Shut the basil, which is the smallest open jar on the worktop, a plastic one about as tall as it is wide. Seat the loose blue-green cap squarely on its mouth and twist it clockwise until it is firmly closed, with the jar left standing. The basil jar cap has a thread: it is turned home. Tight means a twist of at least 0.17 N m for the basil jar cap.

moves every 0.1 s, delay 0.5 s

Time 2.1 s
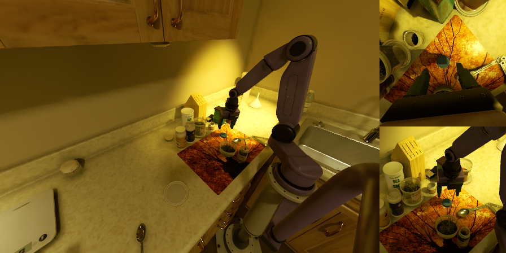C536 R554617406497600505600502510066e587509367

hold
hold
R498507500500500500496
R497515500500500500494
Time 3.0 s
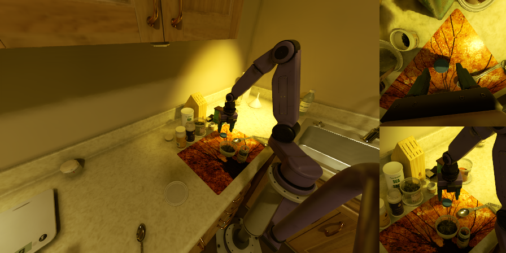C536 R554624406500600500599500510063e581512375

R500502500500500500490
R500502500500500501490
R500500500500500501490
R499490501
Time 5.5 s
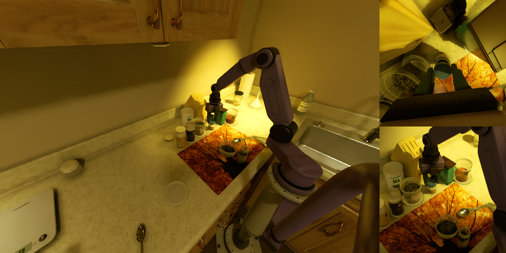C536 R536617424500600500596500527043e571518384

R500506500
R500507500
hold
hold
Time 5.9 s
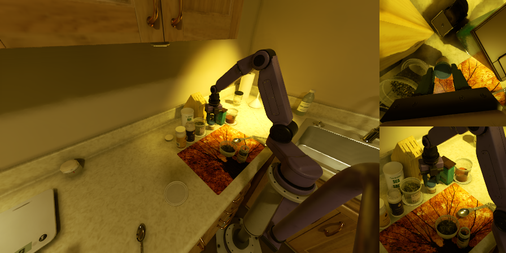C536 R536619425500600500596500527043e570519386

hold
hold
hold
hold
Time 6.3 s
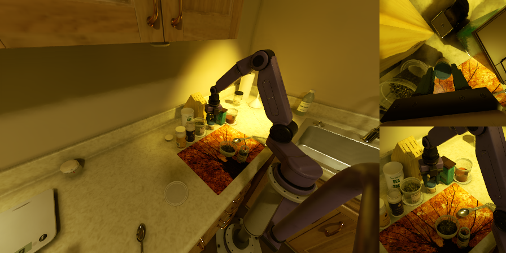C536 R536620425500600500596500527043e569520386

R500505497
R501506496
R501507496
hold
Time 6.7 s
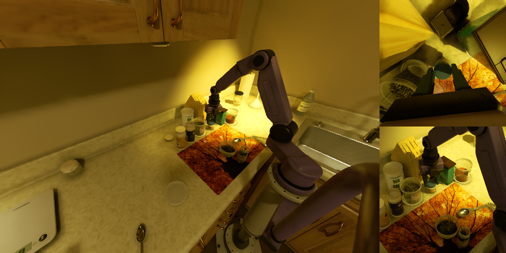C536 R536621425499600501596500527043e569520386

R500507498
hold
hold
R500507498499505500500
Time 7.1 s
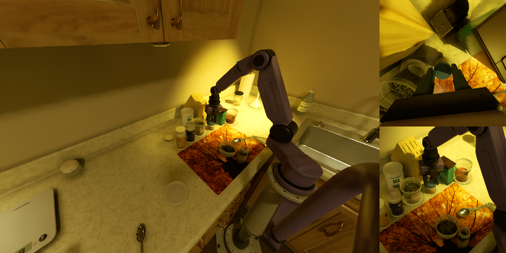C536 R536621425499600501596500527043e569520386

R500508498499515500500
R500509498499528500500
R501509498499542500500
R500509498499551500500
R500509498498553500500
R500509498499553501500
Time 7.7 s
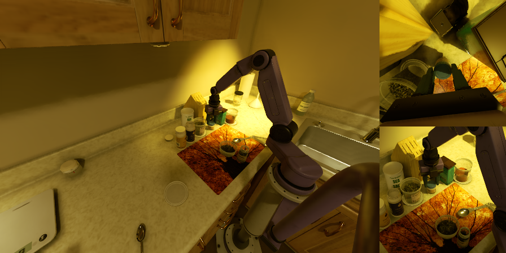C536 R536621425500600501597500524043e569520386

R500509498499553501500
R500509498499553500500
R500509499499554500500
R500509499500554501500
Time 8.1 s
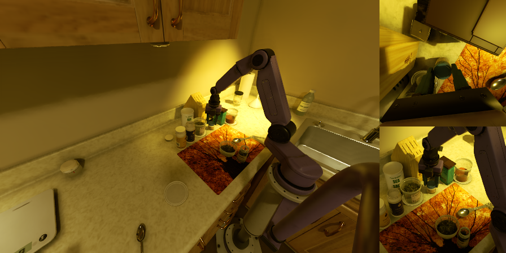C536 R536621425500600501594500467043e568519385

R500509499500553500500
R500509499500553500500
R500509499500554500500
R500509499500554500500
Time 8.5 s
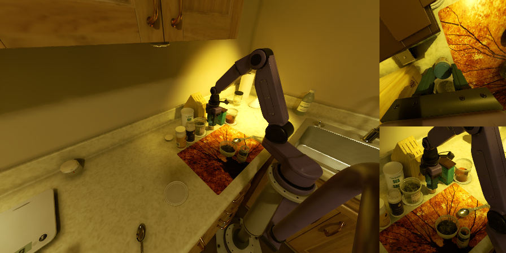C536 R536621425500600500542500409043e566519385

R500509499500553500500
R501509499500553501500
R501509499499553501500
R501509499499553500500
